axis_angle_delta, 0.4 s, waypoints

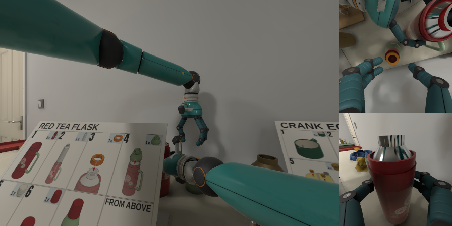R 480 366 117, 30 93 -20, 95 -31 1, 70, tips 0 -47 145, 12 40 146, -12 40 146. L 570 289 185, -1 -1 -100, 0 100 -1, 55, tips 0 37 145, 12 -35 146, -12 -35 146. Base. Head 41 0. Camera 176 58 291, 75 66 0, 66 -75 0

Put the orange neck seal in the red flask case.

right position: 0.0 0.0 -0.2; rotation: -0.98 0.17 0.02 0.2; gripper: 5.5; thumb: 0.0 3.2 -0.5; index: 0.0 -2.5 -0.6; middle: 0.0 -2.5 -0.6
left position: 1.2 -0.9 -4.8; rotation: 0.03 -1.00 -0.04 0.4; thumb: 0.0 0.0 0.0; index: 0.0 0.0 0.0; middle: 0.0 0.0 0.0
base: 0.0 0.0 0.0
head: 0.0 -0.1
